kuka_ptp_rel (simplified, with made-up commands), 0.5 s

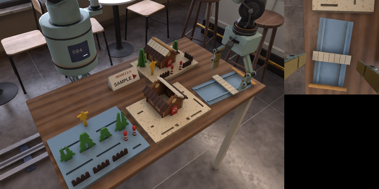R joints -28 55 75 0 51 -55, 866 448 60, 0 0 -100, -99 12 0, 164. Torso joints 152. Base. Camera 1289 -323 723, -59 40 -70, 57 82 -1

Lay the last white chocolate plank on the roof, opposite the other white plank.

PTP_REL {A1 -0.02, A2 0.44, A3 0.04, A4 0.01, A5 -0.46, A6 0.01}
